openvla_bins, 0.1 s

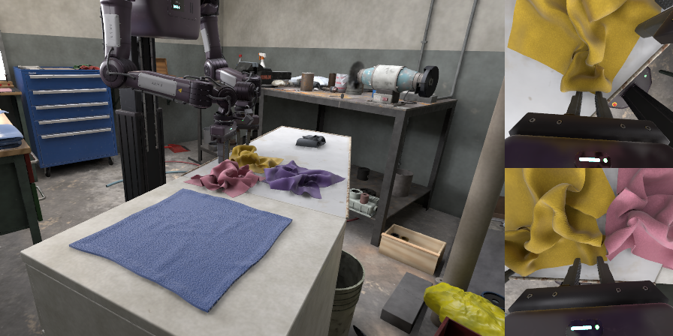R -98 -32 1067, -4 94 34, -31 31 -90, 30. L -37 -81 1197, -4 94 34, -99 0 -14, 23. Base. Camera 1160, 4 -94 -34

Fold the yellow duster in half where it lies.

127 130 129 128 128 128 70 128 132 129 128 128 128 54 128 128 128
